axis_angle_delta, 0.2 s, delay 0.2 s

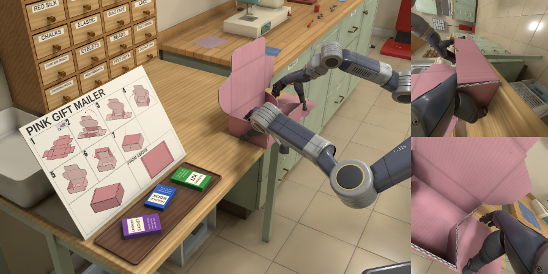R 644 -140 840, 4 1 -100, 99 -9 4, 96, tips 16 -18 121, 21 104 125, 4 108 125, -12 104 122, -28 103 103. L 682 102 819, 69 -7 -72, 9 100 -1, 26, tips 15 -25 125, 20 -65 125, 4 -67 125, -12 -63 121, -28 -64 109. Base. Camera 171 1157 1554, 45 -71 -54, -84 -54 0

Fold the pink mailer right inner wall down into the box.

right position: -5.4 -6.3 0.1; rotation: 0.95 -0.32 -0.05 13.0; thumb: -0.1 0.7 0.3; index: 0.0 0.0 0.0; middle: -0.1 -0.3 0.0; ring: 0.0 0.0 0.0; little: 0.0 0.0 0.0
left position: 0.0 0.0 -1.5; rotation: 0.02 -0.97 -0.26 1.6; gripper: 2.3; thumb: 0.1 -0.5 -0.1; index: 0.0 0.0 0.0; middle: 0.0 0.0 0.0; ring: 0.0 0.0 0.0; little: 0.0 0.0 0.0
base: 0.0 0.0 0.0
